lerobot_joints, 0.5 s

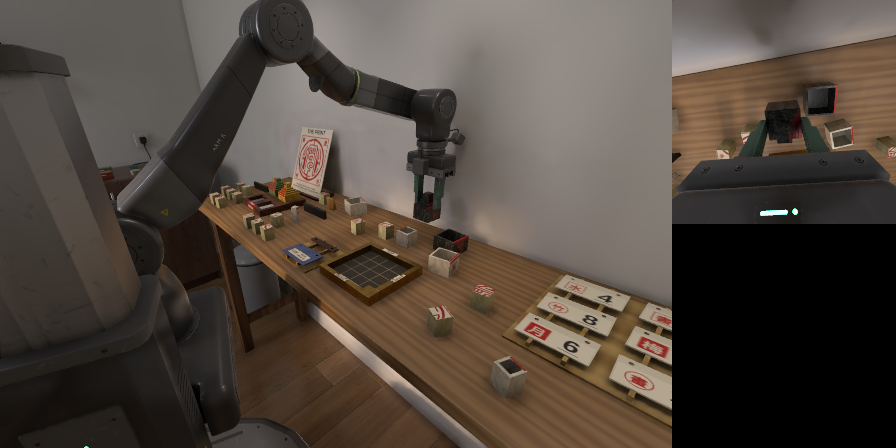R joints 78 53 52 0 75 -1, 135 -647 113, 1 1 -100, -97 -23 -1, 48. Torso joints 403. Base. Camera -484 -179 396, 86 -31 -41, -36 -93 -6
{"j1.pos": 77.7, "j2.pos": 53.0, "j3.pos": 52.4, "j4.pos": 0.4, "j5.pos": 74.7, "j6.pos": -1.1, "grip.pos": 43, "t1.pos": 403.5, "forward.pos": 0.0, "left.pos": 0.0, "turn_left.pos": 0.0}

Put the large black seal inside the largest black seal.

{"j1.pos": 83.5, "j2.pos": 58.7, "j3.pos": 41.2, "j4.pos": -0.1, "j5.pos": 80.0, "j6.pos": -6.1, "grip.pos": 34, "t1.pos": 403.6, "forward.pos": 0.1, "left.pos": 0.2, "turn_left.pos": 0.0}
